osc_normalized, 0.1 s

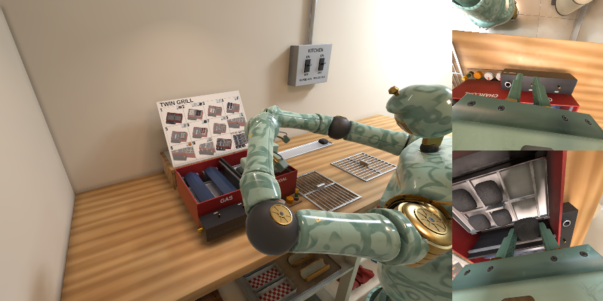R 604 98 143, 9 23 -97, -94 34 0, 46. L 479 264 180, 0 -1 -100, 48 88 -1, 21. Base. Camera 142 755 606, 63 -65 -43, -73 -68 -4

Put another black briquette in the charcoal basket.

[-0.001, 0.000, -0.090, 0.000, 0.000, 0.000, 0.34, 0.000, 0.000, 0.000, 0.000, 0.000, 0.000, 0.62, 0.000, 0.000, 0.000]
